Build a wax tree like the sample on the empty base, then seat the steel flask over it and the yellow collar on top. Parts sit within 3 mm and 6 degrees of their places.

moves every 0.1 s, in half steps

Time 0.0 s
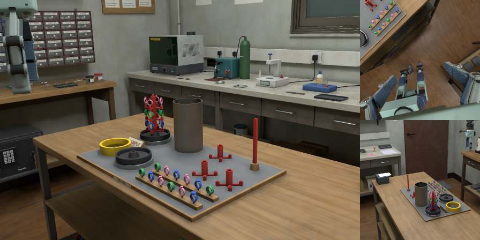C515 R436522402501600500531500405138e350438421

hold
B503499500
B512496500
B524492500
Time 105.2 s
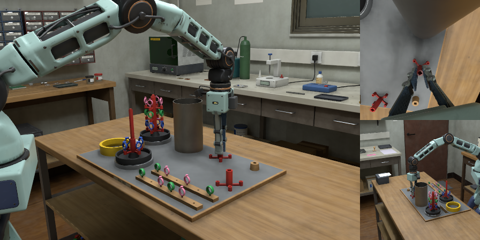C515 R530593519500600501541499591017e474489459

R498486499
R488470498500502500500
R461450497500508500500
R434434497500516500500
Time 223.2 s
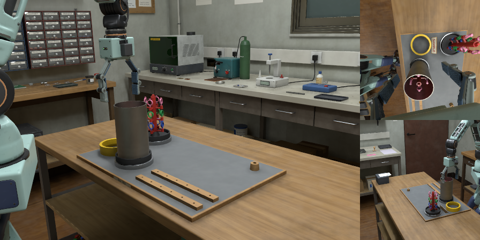C515 R450553530500600500555500584128e425446454

R459560559502444501500
R467572546502442501500
R474584536502446501500
R482596526502460501500
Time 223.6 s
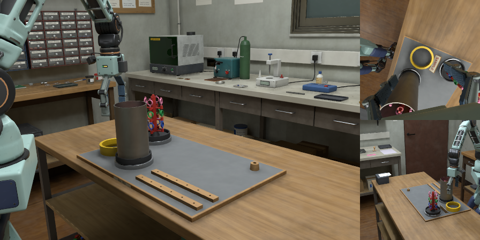C515 R442568540500600500516500599134e432454465

R488600517502476501500
R493590510502490499500
R496574505502498499500
R498550501
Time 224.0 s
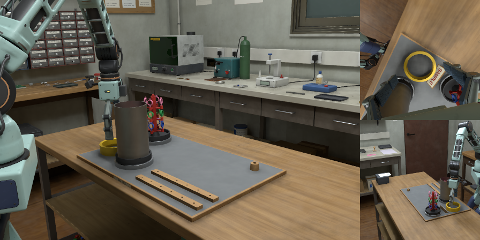C515 R440588543500600501504499600134e436462475

R500530500
R501512498
R501504498
hold
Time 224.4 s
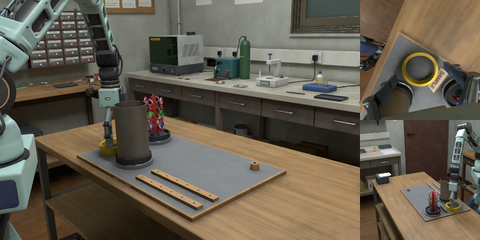C515 R440592543500600501505499600134e437464476

hold
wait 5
R502498501
hold
hold
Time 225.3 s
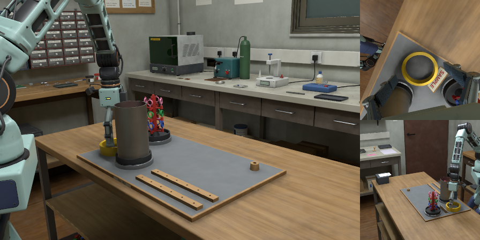C515 R440592543500600501505499600134e437464476

hold
R500510500
R500520500
R500526500
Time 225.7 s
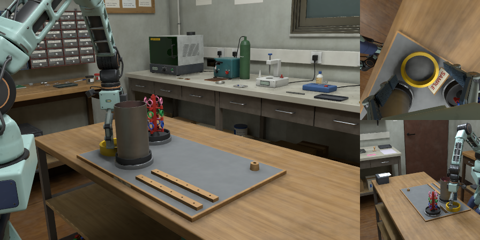C515 R440595543500600501505499600134e437465477

R500524500
R500520500
R500514500
hold
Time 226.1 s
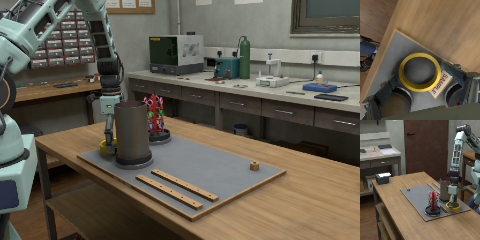C515 R441598543500600501505499600134e438467479

hold
R500500500500500500471
hold
hold
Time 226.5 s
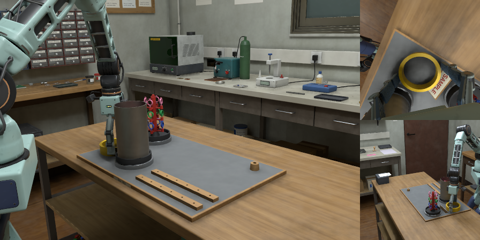C515 R441599543500600501505499600118e438467479

hold
hold
hold
hold
R500500500500500500496
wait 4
R500484500
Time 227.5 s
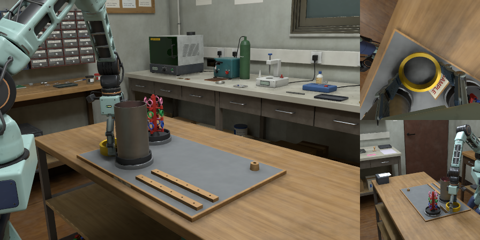C515 R441598543500600501505499600108e438467479

R500466500
R500436500
R500412500
R500390500
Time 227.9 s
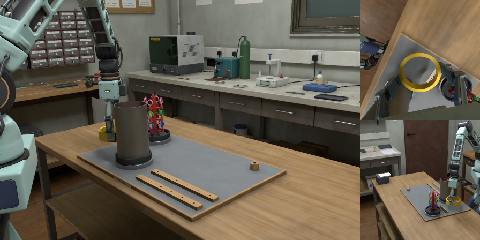C515 R441583543500600502505498600108e436461473

R501380498
R504378493
R507380490e470462453
R512386483e470466455
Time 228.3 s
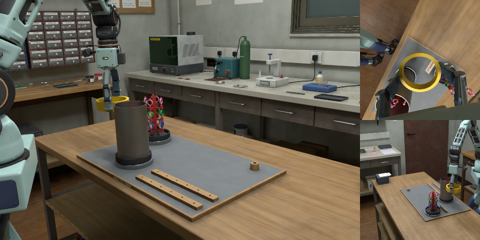C515 R442557541500600502504498600108e430451462

R518400476
R525420466
R530442457
R537470448
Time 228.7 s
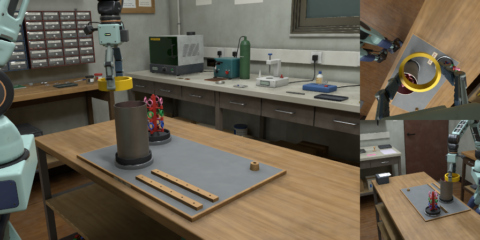C515 R447541533500600502504498600108e425445452

R541494439
R548510433
R548520431
R541528441
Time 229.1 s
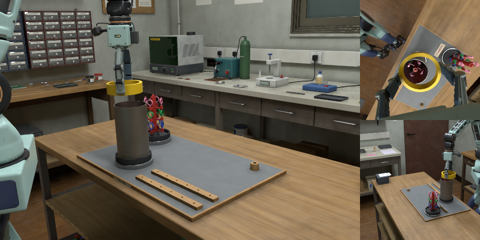C515 R457544519500600502504498600108e423442444

R530530457
R518526476
R507518490
R501510498
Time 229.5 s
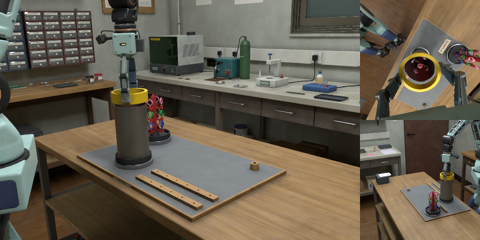C515 R461549515500600501504499600108e424442442

hold
hold
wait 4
R500502500
R500504500
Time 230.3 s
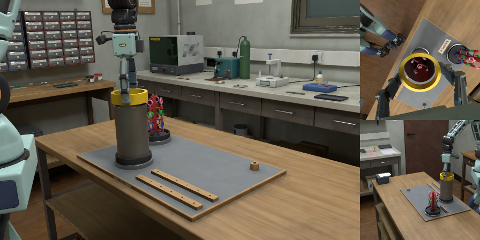C515 R461549515500600501504499600108e424442443

R500506500
R500506500
R500508500
R500508500
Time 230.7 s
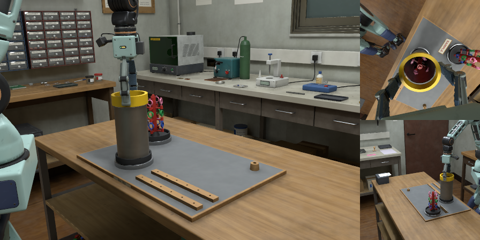C515 R461551515500600501504499600108e425443443

R500508500
R500508500
R500508500
R500508500
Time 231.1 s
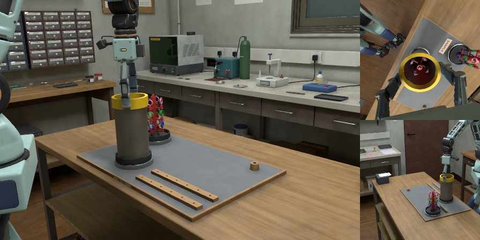C515 R461552515500600501504499600108e426443444

R500508500
R500508500
R500506500
hold
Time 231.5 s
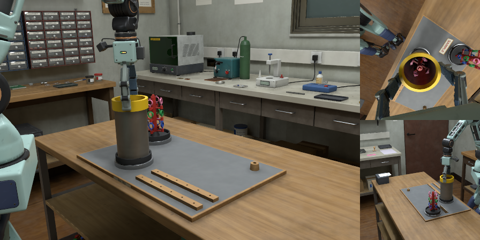C515 R461554515500600501504499600108e426443444

hold
R500500500
hold
R500500500500500500526
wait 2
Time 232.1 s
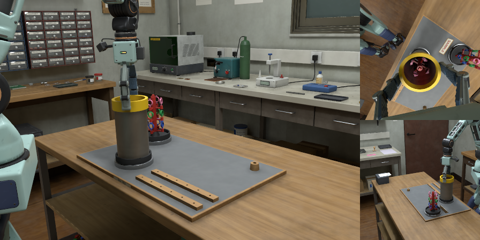C515 R461554515500600501504499600120e426443444

hold
hold
hold
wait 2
R500486500
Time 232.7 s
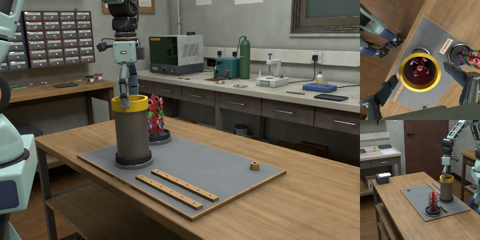C515 R461554515500600501504499600134e426443444

R500470500
R500452500
R500438500
R500428500
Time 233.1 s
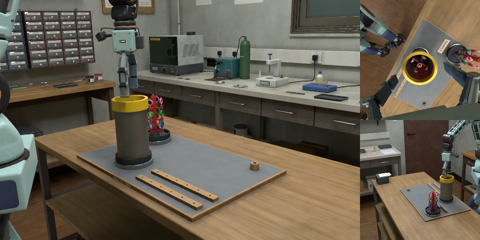C515 R461544515501600501504499600134e423442442

R500426500
R500444500
R500466500
R500486500
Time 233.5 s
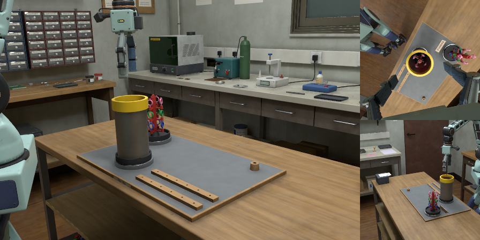C515 R461532515501600501504499600134e419440439

hold
hold
R500500500
hold
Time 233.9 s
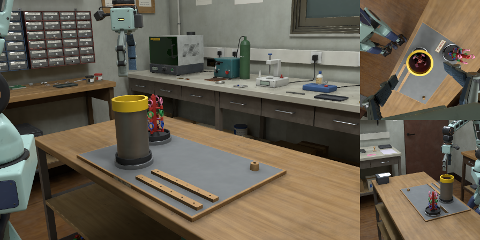C515 R461532515500600501504499600134e419440439

hold
hold
hold
hold
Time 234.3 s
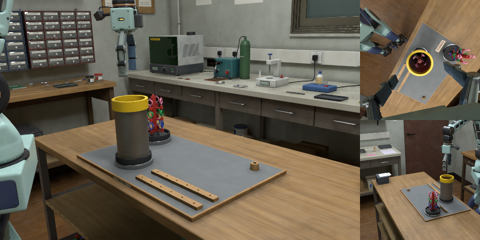C515 R461532515500600501504499600134e419440439

done
